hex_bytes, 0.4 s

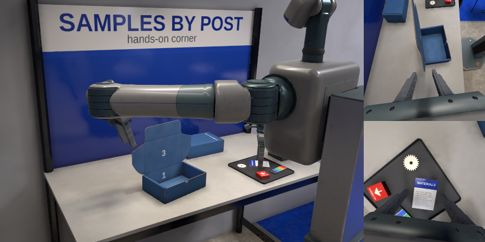R 440 762 1725, 0 100 0, 16 0 99, 110. L -209 539 1379, 27 93 27, 67 2 -74, 50. Base. Camera 1589, 1 30 95, 100 -3 0

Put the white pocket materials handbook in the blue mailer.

7FE8018298087F78013008008008008008008009BE800800800
